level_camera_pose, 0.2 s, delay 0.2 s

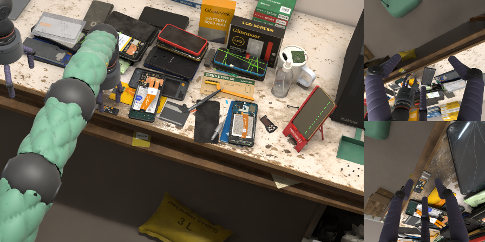R -122 1331 1064, 0 100 0, -65 0 76, 52. L -341 1153 979, 0 100 0, -95 0 31, 102. Camera 2125, 5 80 60, 100 -7 0
R470833516500600500435500576052 L415788495500600500405500531102

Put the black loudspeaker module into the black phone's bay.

R470835515500600500434500575052
